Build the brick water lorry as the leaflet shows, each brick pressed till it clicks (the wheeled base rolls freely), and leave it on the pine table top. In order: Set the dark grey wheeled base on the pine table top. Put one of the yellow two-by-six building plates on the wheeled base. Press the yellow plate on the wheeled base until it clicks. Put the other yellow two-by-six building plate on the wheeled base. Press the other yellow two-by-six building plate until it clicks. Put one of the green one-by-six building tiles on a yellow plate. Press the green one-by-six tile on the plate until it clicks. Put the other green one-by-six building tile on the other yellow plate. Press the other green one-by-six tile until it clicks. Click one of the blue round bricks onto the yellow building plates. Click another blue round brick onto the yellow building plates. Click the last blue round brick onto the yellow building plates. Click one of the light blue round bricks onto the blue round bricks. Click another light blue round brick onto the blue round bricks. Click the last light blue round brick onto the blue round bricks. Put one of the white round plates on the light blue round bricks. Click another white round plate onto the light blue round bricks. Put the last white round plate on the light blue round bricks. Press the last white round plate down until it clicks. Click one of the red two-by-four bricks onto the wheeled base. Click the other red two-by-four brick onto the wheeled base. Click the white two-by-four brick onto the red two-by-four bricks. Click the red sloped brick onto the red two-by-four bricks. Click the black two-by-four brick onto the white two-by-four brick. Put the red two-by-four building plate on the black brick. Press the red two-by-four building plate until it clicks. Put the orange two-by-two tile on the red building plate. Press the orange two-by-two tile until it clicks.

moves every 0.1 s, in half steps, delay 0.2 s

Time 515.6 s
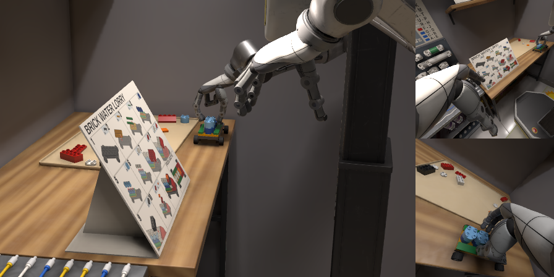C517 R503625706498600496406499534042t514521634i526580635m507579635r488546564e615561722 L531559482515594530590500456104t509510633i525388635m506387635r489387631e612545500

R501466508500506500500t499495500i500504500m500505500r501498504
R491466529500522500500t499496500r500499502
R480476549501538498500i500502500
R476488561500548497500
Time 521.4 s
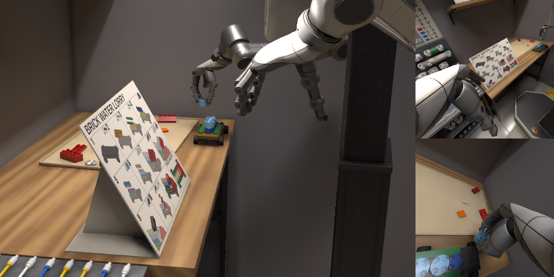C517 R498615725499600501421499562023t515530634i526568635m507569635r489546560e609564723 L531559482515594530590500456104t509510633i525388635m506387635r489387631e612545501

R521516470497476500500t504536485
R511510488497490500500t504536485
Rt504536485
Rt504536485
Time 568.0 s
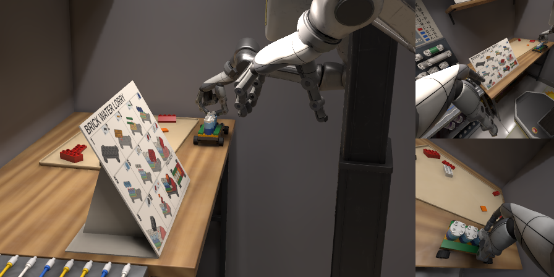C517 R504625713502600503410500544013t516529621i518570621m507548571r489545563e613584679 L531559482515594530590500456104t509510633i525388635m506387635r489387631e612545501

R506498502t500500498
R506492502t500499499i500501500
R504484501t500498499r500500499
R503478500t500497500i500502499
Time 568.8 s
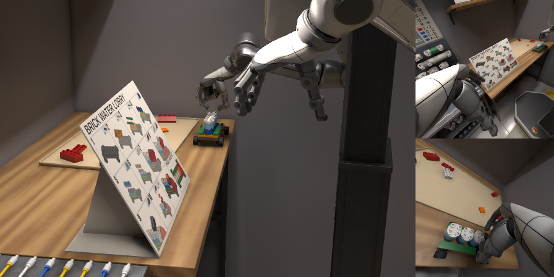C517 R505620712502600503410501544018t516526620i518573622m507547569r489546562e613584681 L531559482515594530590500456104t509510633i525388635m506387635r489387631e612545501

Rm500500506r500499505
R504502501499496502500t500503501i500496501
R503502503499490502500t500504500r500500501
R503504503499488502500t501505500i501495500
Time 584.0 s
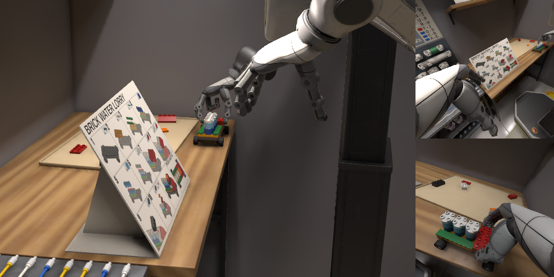C517 R505631720495593464401501516057t512512634i526585635m508585635r489547560e607534745 L531559482515594530590500456104t509510633i525388635m506387635r489387631e612545500

Rt500540490
Rt500540490
Rt500540490
R502504501t500540490
R502506501t500540490
R502508501t500540490
Rt500540490
R502504501t500540491
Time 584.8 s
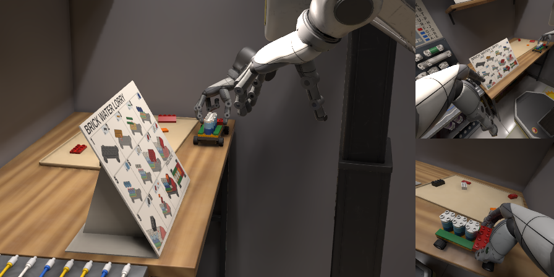C517 R505631720495593464401501516057t512512634i526585635m508585635r489547560e606535745 L531559482515594530590500456104t509510633i525388635m506387635r489387631e612545500

Rt500540491
R507504501t500541490m499480495
R507510501t500541490
R504518501497500500500t500540491
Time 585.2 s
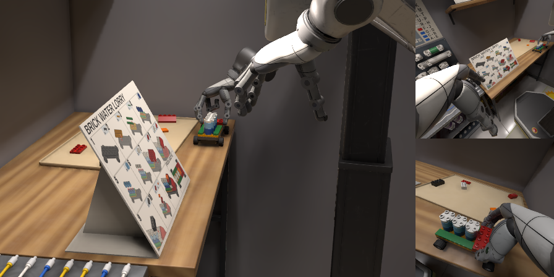C517 R505631720495593464401501516057t512512634i526585635m508585635r489547560e606535744 L531559482515594530590500456104t509510633i525388635m506387635r489387631e612545500

R503524500t500540490
R504530501497500500500t500541490
R504530501t504541490
R506526502t504542491m498481495
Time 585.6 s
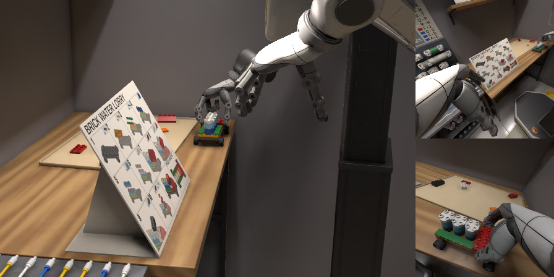C517 R505633720494593463401500516057t512511634i526584635m508585635r489547560e606536744 L531559482515594531590500456104t509510633i525388635m506387635r489387631e612545501

Rt504542491
Rt504542491
Rt504542491
R506522500t502528496i499488498m499488497
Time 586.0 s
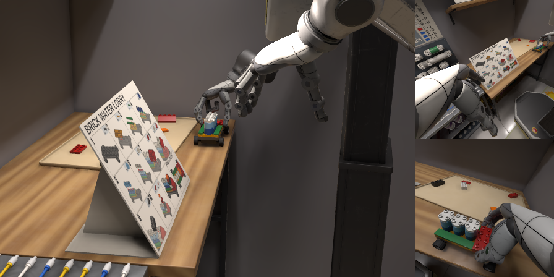C517 R505633720494592462401500516057t512510634i526583635m507584634r489547560e605536745 L531559482515594531590500456104t509510633i525388635m506387635r489387631e612545501

R506516500503502500500t500507500i500497500m500497500
R506508500504502498500t500499500i500501500m500500501
R506502500m500501500
R506494500i500501500
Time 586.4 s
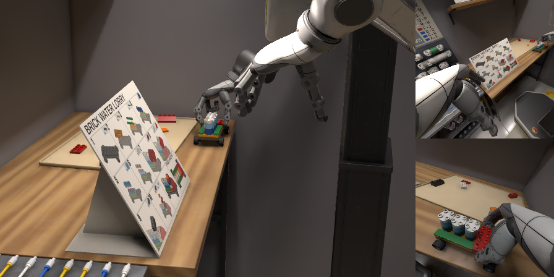C517 R505633720494593463401500517059t512509633i526584635m507584634r489547560e606536744 L531559482515594530590500456104t509510633i525388635m506387635r489387631e612545500

R506494500t500500499i500501500m500501499
Rt500497500i500504500m500503500
Rt499496500i500509500m500508500r500498504
Rm500509501r500497507
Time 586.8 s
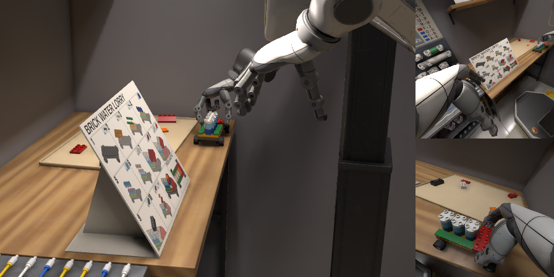C517 R505632720495593464401501517062t512507633i526586635m507586634r489547560e607536744 L531559482515594530590500456104t509510633i525388635m506387635r489387631e612545500

Rt500500501r500497507
Rt500502500r500499506
Ri499501500r500500504e493516496
Rt500502500r500500503e505530483
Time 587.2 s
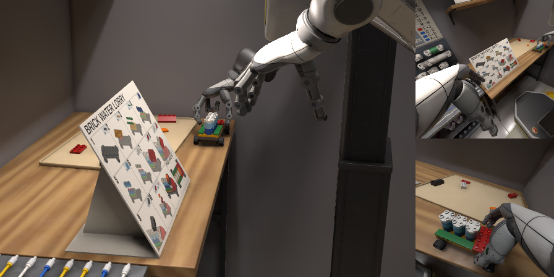C517 R505632720495593464401501517074t511504634i526594635m507595635r489544567e607536744 L531559482515594530590500456104t509510633i525388635m506387635r489387631e612545500

Re510540474
Rm499500500e512548468
Re513558458
Re514568448
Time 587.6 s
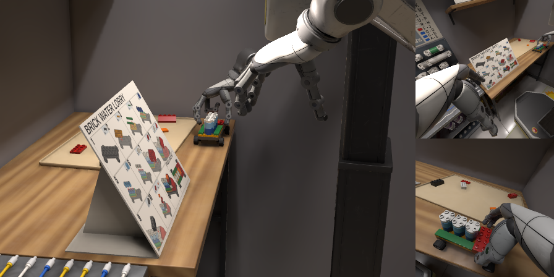C517 R505632720495593464401501517072t511507634i525595635m507595635r489544571e610540740 L531559482515594530590500456104t509510633i525388635m506387635r489387631e612545501

R502502501e511578436
Re505586425
Re496592414
Re484596403
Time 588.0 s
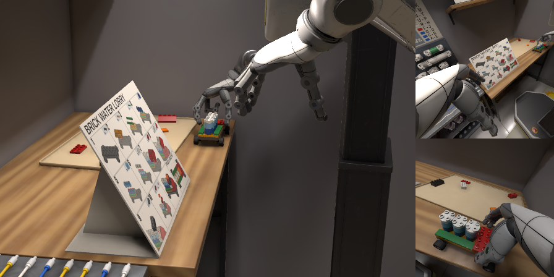C517 R505632720495593464401501517072t511507634i525595635m506595635r489544571e616552728 L531559482515594530590500456104t509510633i525388635m506387635r489387631e612545500

Re469596398
Re454592395
Re438586395
Re440564423
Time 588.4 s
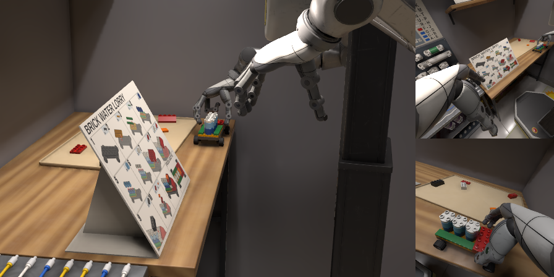C517 R505632720494593463401501517072t511507634i525595635m506595635r489544571e617570708 L531559482515594530590500456104t509510633i525388635m506387635r489387631e612545500

hold
hold
hold
hold
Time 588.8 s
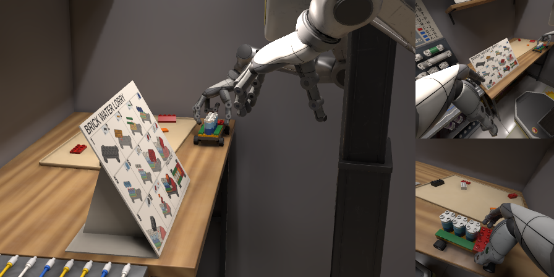C517 R505632720494593464401501517072t511507634i525595635m506595635r489544571e610582691 L531559482515594530590500456104t509510633i525388635m506387635r489387631e612545501

hold
R503484500t500499500i500501500m500501500
R504464501t499495500i500505500m500505500
R503446503e488498516
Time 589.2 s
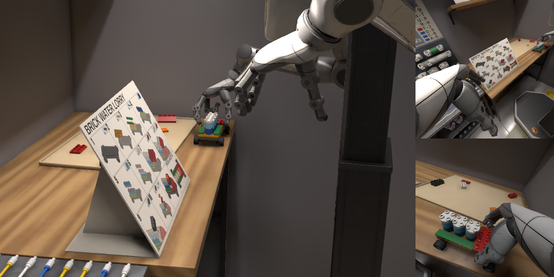C517 R505631720495593464401501517072t511507634i525595635m506595635r489544571e610582691 L531559482515594530590500456104t509510633i525388635m506387635r489387631e612545501

R496436505e482500524
R470444516501506498500e455510530
R440464529501514498500t500499500
R409486543504522498500
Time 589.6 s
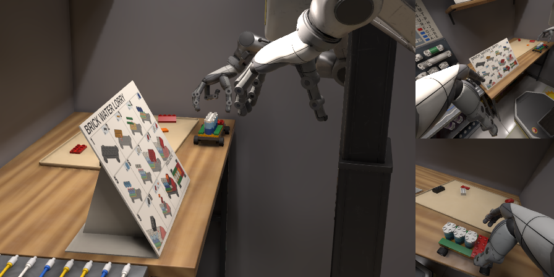C517 R504619720495593464402501517082t511502634i525600635m506600635r489544571e611581693 L531559482515594530590500456104t509510633i525388635m506387635r489387631e612545501

R391500551505526497500
R384512553507530498500
R383518554507530498500e359524503
R386522554507530498500
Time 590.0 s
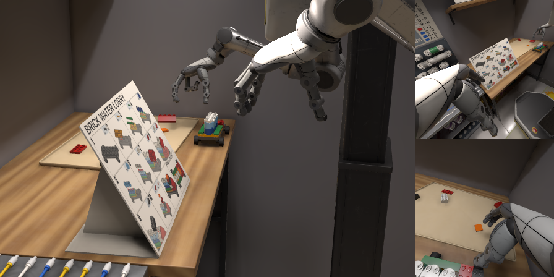C517 R483616730491594468406503534083t511501634i525600635m506600635r489544571e594585699 L531559482515594530590500456104t509510633i525388635m506387635r489387631e612545501

R384524553508530497500
R383524551510530498500
R384524553510532498500
R384524553510532498500
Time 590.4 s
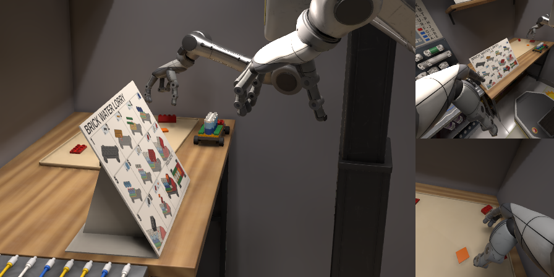C517 R458621741487596474416503553083t511501634i525600635m506600635r489544571e567588700 L531559482515594530590500456104t509510633i525388635m506387635r489387631e612545501

R383524551510530498500
R387524550510530498500
R395524546510528498500
R423528533508520499500
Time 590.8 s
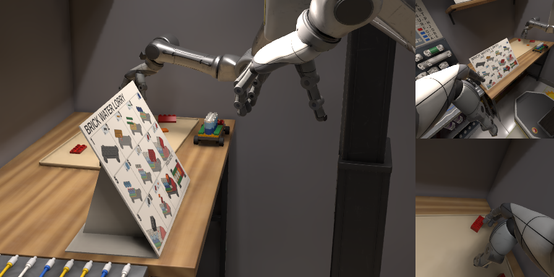C517 R432625753485597481430503571083t511501634i525600635m506600635r489544571e539584700 L531559482515594530590500456104t509510633i525388635m506387635r489387631e612545501

R456532520506512500500
R484524510504506501500
hold
hold
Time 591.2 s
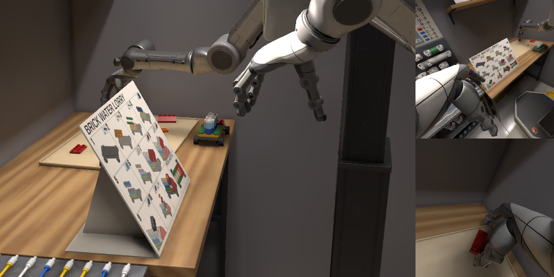C517 R416631760484598486439501579083t511501634i525600635m506600635r489544571e518574701 L531559482515594530590500456104t509510633i525388635m506387635r489387631e612545501

hold
hold
hold
hold
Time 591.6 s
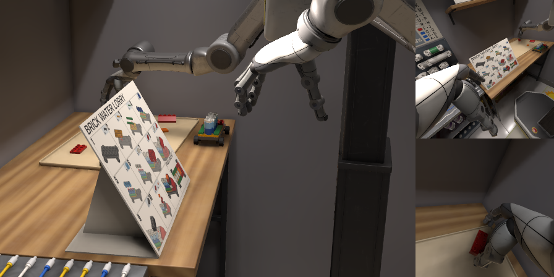C517 R416632760483598488440500580083t511501634i525600635m506600635r489544571e517573700 L531559482515594530590500456104t509510633i525388635m506387635r489387631e612545501

hold
R506514500t501503500i500495500m500496500
R506526500t501505500i500494500m500495500
R506530500i500494500m500495500
R506524500t501505500i500494500m500495500
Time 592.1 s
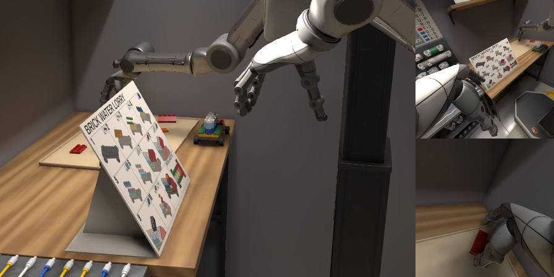C517 R417633760483598488440500580082t511502634i525599635m506600635r489544571e517573700 L531559482515594530590500456104t509510633i525388635m506387635r489387631e612545501

R506516500t501505500i500494500m500495500
R504510498t501505500i500494500m500495500
Rt501505500i500495500m500495500
Rt501505500i500495500m500495500
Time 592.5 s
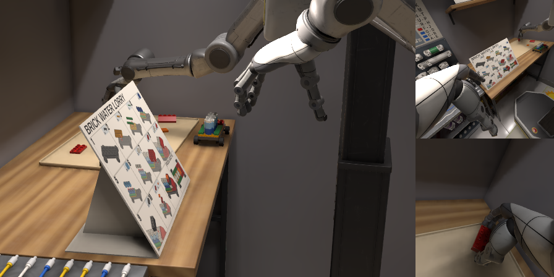C517 R417638760484598488440500580068t512508634i525591635m506593635r489544571e516573700 L531559482515594530590500456104t509510633i525388635m506387635r489387631e612545501

Rt500500501i501500500m500495500
Ri500501500m500499500
Rt501515499i499494500m500494499r500500499
Rt503532495i499486499m500488497r500500497
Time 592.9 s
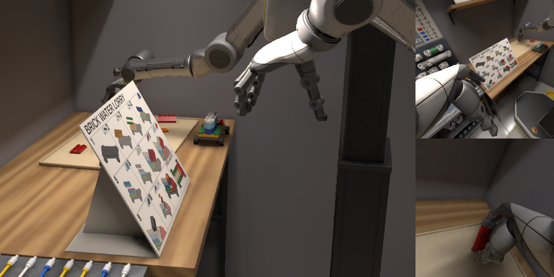C517 R417639760483598488440500580062t512510634i526588635m506588635r489544571e516573700 L531559482515594530590500456104t509510633i525388635m506387635r489387631e612545501

Rt504542490i499480497m500482495
Rt503539491m500481495r500500497
Rt503540490i498478496m499479495r500500497
Rt503539490r500500497
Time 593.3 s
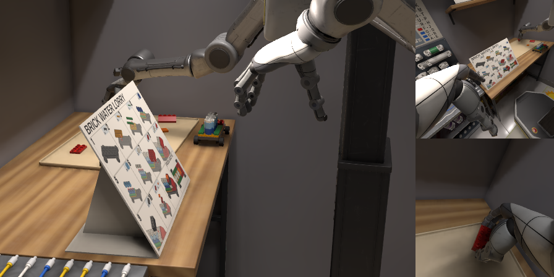C517 R417639760483598488440500580057t513514634i526587635m507588635r489544568e516573700 L531559482515594530590500456104t509510633i525388635m506387635r489387631e612545501

Rt503540489r500500497
Rt503540489r500501497
Rt503540489r500501497
R506486500t503540490r500501497
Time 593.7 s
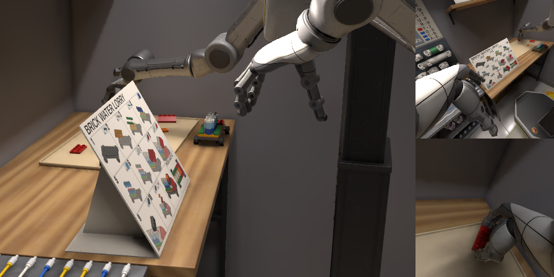C517 R417639760483598488440500580057t513514634i526587635m507587635r489544565e516573700 L531559482515594530590500456104t509510633i525388635m506387635r489387631e612545501

R506464500500498500500t503540490r500501498
R522448493500492500500t503540490r500501498
R556442482500482500500t503540490r500501499
R589450472497476500500t503540490r500501499
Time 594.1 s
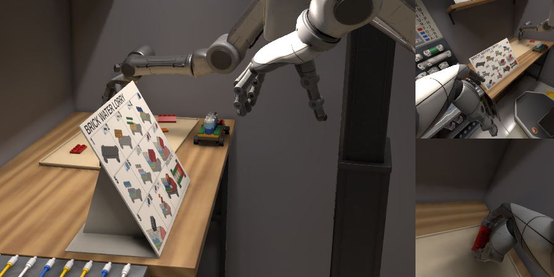C517 R417633760483598488439500579057t513514634i526587635m506587635r489545561e517573700 L531559482515594530590500456104t509510633i525388635m506387635r489387631e612545501

R611464465497472500500t503540490
R619476461497470500500t503540490
R622480461498470499500t503540490
R621480460498472499500t503540490
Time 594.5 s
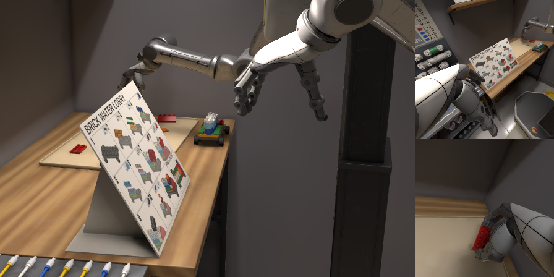C517 R437624753485598486426499567057t512513634i526587635m506587635r489546560e537583699 L531559482515594530590500456104t509510633i525388635m506387635r489387631e612545501

R621480460496472499500t503540490
R622480461496470499500t503540490
R622480461496470499500t503540490
R622482461496470499500t503540490
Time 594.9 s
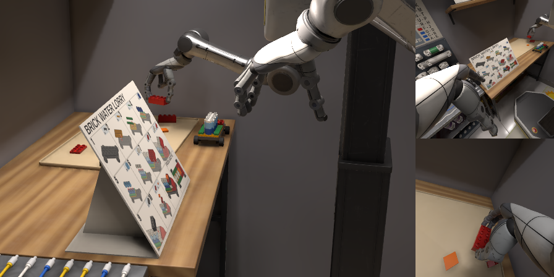C517 R462618744489598483414499551057t512513634i526587635m506587635r489546560e564589699 L531559482515594530590500456104t509510633i525388635m506387635r489387631e612545501

R624488460496470499500t503540490
R621494460497472500500t503540490
R618500463497474500500t503540490
R601508467496478499500t503540490
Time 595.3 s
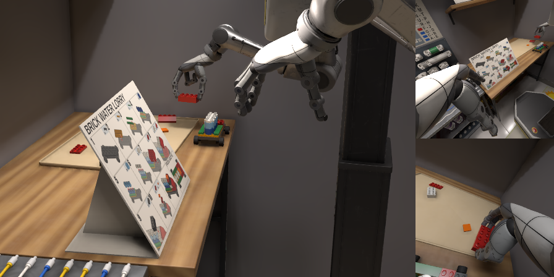C517 R488614735493598481405499531057t512513634i526587635m506587635r489546560e591586700 L531559482515594530590500456104t509510633i525388635m506387635r489387631e612545501

R574516477496484499500t503540490
R546516487t503540490
R520510496498498499500t503540490
Rt503540490
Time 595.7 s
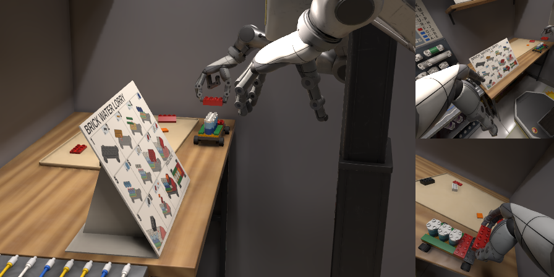C517 R506616729496598480402499518057t512513634i526587635m506587635r489546560e612579697 L531559482515594530590500456104t509510633i525388635m506387635r489387631e612545501

Rt503540490
R504504501t503540490
Rt503540490
Rt503540490
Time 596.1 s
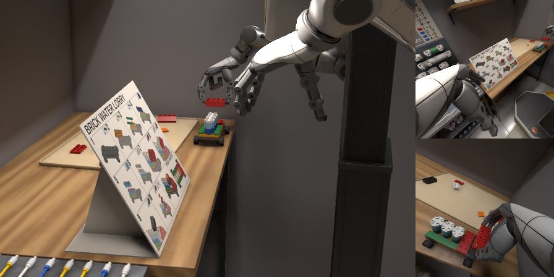C517 R507616728496598479402500518057t512514634i526587635m506587635r489546560e613578696 L531559482515594530590500456104t509510633i525388635m506387635r489387631e612545501

R503504503t503540490
Rt503540490
Rt503540490
R504502501t503540490
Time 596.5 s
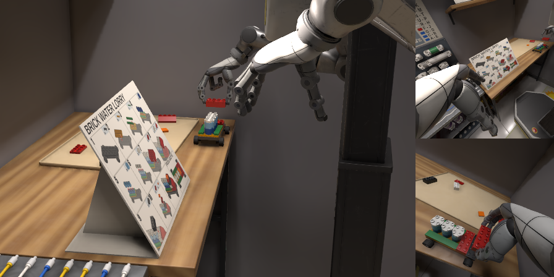C517 R508616728496598479402500518057t512514634i526587635m506587635r489546560e614578696 L531559482515594530590500456104t509510633i525388635m506387635r489387631e612545501

Rt503540490
Rt503540490
Rt503540490
Rt502540490
Rt502540490
Rt502540490
Rt502540490
Rt502540490
Rt502540490
Rt502540490
R502502501t502540490
Rt502540490
R502502501t502540490
Rt502540490
Rt502540490m500480495
Rt502540490
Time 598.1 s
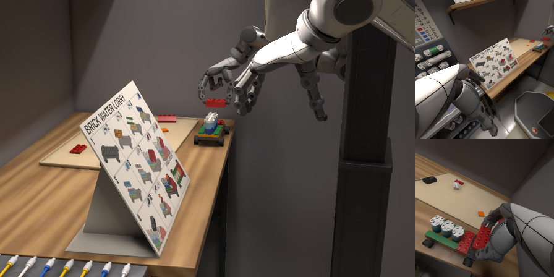C517 R507616728496598479402500518057t512513634i526587635m506587635r489546560e614578696 L531559482515594530590500456104t509510633i525388635m506387635r489387631e612545501

R503514503t502540490
R503536503t502540490
R503552500500502503500t502540490
R503556500t502540490
R503546500t502540490
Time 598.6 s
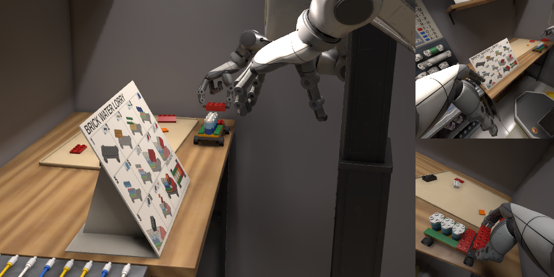C517 R507621729496598479402500518057t512513634i526587635m507587635r489546560e613579696 L531559482515594530590500456104t509510633i525388635m506387635r489387631e612545501

R501530498t502540490
R503516500t502540490
R503510500t502540490
R503508500t502540490
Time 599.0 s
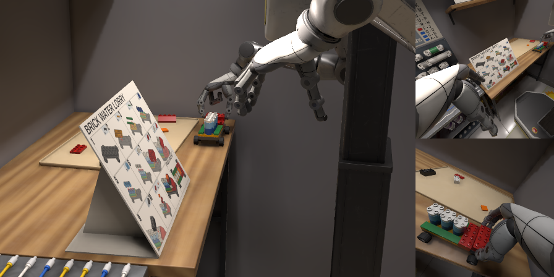C517 R507629728495598479402499519057t512513634i526587635m507587635r489546560e613580692 L531559482515594530590500456104t509510633i525388635m506387635r489387631e612545501

R503508500t502540490
Rt502540490
Rt502540490
Rt502540490
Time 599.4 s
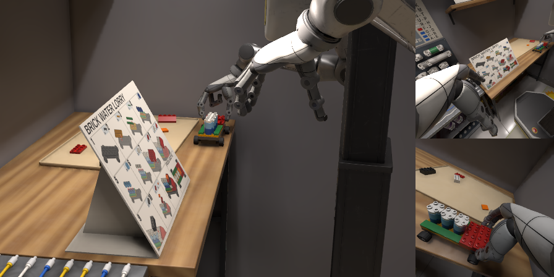C517 R507630728495598479402499519057t512513634i526587635m507587635r489546560e612581692 L531559482515594530590500456104t509510633i525388635m506387635r489387631e612545501

Rt502540490
Rt502540490
R502504501t502540490
R502508501t502540490
R502510501t502540490
Rt502540490
Rt503540490
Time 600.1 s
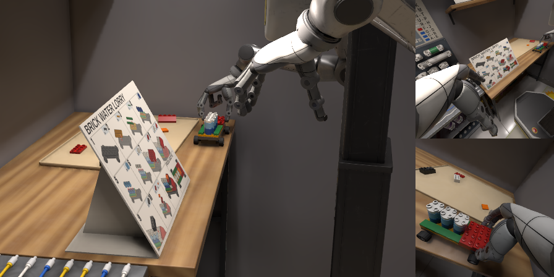C517 R507631728495598479402499519057t512513634i526587635m507587635r489546560e612581692 L531559482515594530590500456104t509510633i525388635m506387635r489387631e612545501

R506506500t503540490
R507510501t503540490
R504518501500500500500t503540490
R502524501501500498500t503540490e474514496
R503532500t503540490
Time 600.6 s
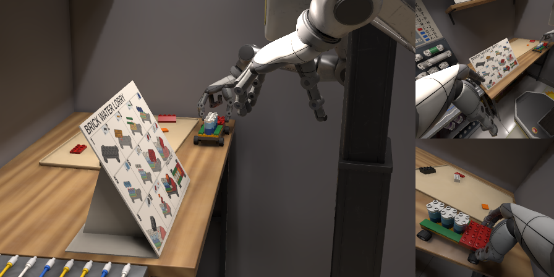C517 R507631728495598479402499519057t512514634i526587635m507587635r489546560e612581691 L531559482515594530590500456104t509510633i525388635m506387635r489387631e612545501

R503532500t504541490
Rt504541490
Rt504541490
Rt504541490
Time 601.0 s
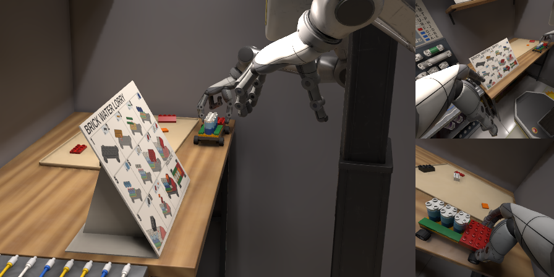C517 R507632728495598481402499519057t512513634i526586635m507586635r489546560e611582691 L531559482515594531590500456104t509510633i525388635m506387635r489387631e612545501

Rt504541490
Rt502528496i498487499m499487498
R504518498t500507500i500497500m500497500
R506510500497498500500t500499500i500501500m500501500
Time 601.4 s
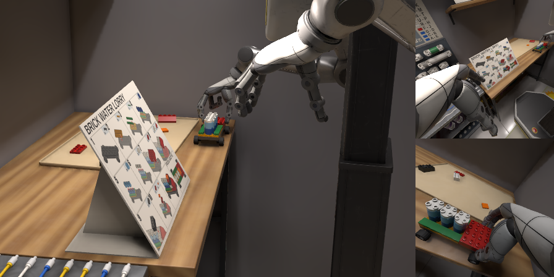C517 R507632728495598481402499519057t512512634i526585635m507586635r489546560e611582691 L531559482515594531590500456104t509510633i525388635m506387635r489387631e612545501

R504502501
R504494501i500501500m500501500
Rt500500499
Rt500497500i500503500m500503500
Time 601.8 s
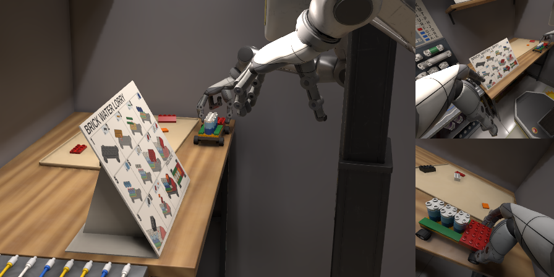C517 R507632728495598479402499518061t512510634i526587635m507588635r489546560e612581691 L531559482515594530590500456104t509510633i525388635m506387635r489387631e612545501

Rt499494500i500507500m500508500r500498504
Ri499509500m500508500r500497507
Rt500498500i499505500m499505500r500497507
R502500501t500501500m499501500r500499506
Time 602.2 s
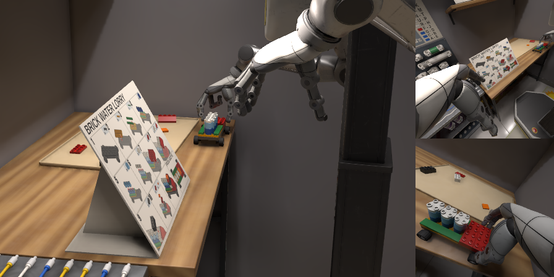C517 R507631728495598479402499518067t512507634i526591635m507591635r489546561e612581691 L531559482515594530590500456104t509510633i525388635m506387635r489387631e612545501

R502486501t500498500i500503500m500503500r500500504
R502470501t499496500i500505500m500505500r500500503
R504450501r500500502
R501436498
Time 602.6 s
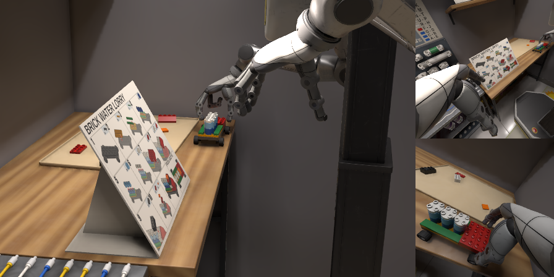C517 R507630728495598479402499518075t511505634i525596635m507596635r489543569e612581692 L531559482515594530590500456104t509510633i525388635m506387635r489387631e612545501

R476444484500496500500e465510522
R444464467503490500500
R415484449506482500500
R397500436507478501500
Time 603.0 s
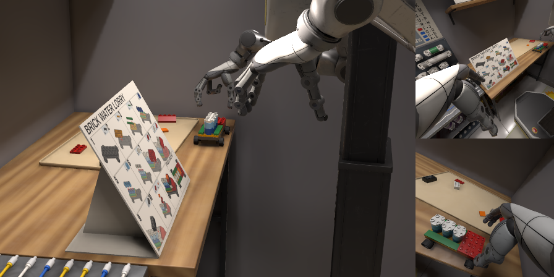C517 R505618726495598480402499517083t511501634i525601635m507601635r489543571e612580695 L531559482515594530590500456104t509510633i525388635m506387635r489387631e612545501

R391512430509476502500
R391518430509476502500
R392520432509476502500e375526499
R392522432509476502500e372520494
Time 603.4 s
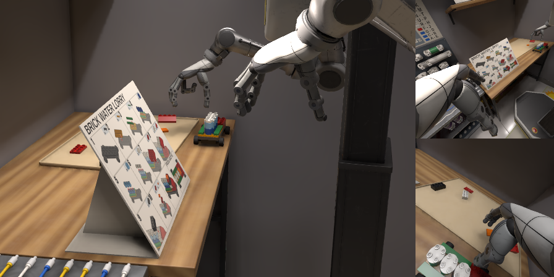C517 R484617713498599485400498502083t511501634i525601635m507601635r489543571e594585698 L531559482515594530590500456104t509510633i525388635m506387635r489387631e612545500

R391524430509478502500
R391522430509478502500
R391522430509476502500
R392522432507476504500
